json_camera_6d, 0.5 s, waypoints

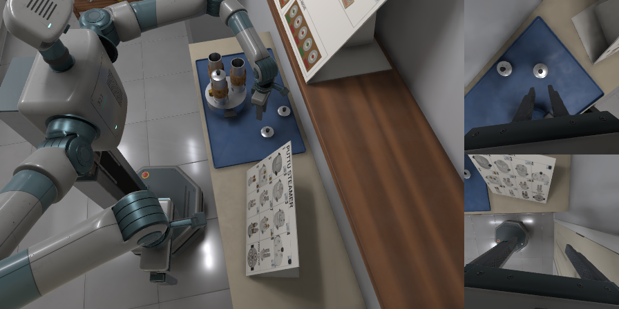R -136 221 721, 3 46 89, 1 89 -46, 128. L 122 -173 1299, 3 47 88, -42 81 -41, 34. Base. Camera 1209, -4 -47 -88
{"right": {"position": [-0.136, 0.221, 0.721], "rotation": [0.999, -0.025, -0.024, 0.011, 0.885, -0.465], "gripper": 0.128}, "left": {"position": [0.122, -0.173, 1.299], "rotation": [0.908, 0.359, -0.215, -0.418, 0.808, -0.415], "gripper": 0.034}, "base": [0.000, 0.000, 0.000]}

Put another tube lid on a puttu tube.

{"right": {"position": [-0.136, 0.221, 0.721], "rotation": [0.999, -0.025, -0.024, 0.011, 0.886, -0.464], "gripper": 0.128}, "left": {"position": [0.157, -0.126, 1.350], "rotation": [0.908, 0.354, -0.227, -0.418, 0.809, -0.413], "gripper": 0.034}, "base": [0.000, 0.000, 0.000]}
